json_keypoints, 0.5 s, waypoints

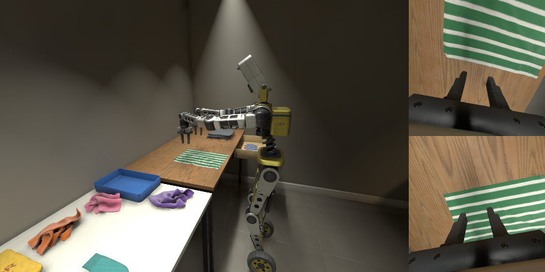R 584 -178 997, 0 1 -100, -100 8 0, 41. L 598 66 997, -1 0 -100, -100 8 1, 40. Base. Camera 42 1211 1430, 32 -90 -29, -95 -32 -3
{"right": {"points": [583.4, -179.1, 1117.3, 614.2, -180.5, 997.4, 553.3, -175.8, 997.3]}, "left": {"points": [599.5, 66.1, 1116.6, 568.1, 68.2, 997.0, 628.2, 63.2, 996.3]}, "base": [0.0, 0.0, 0.000]}

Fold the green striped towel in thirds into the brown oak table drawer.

{"right": {"points": [580.2, -178.6, 985.4, 611.4, -181.0, 865.6, 550.5, -176.3, 865.2]}, "left": {"points": [598.7, 66.6, 984.5, 568.9, 68.8, 864.5, 628.9, 63.9, 864.6]}}
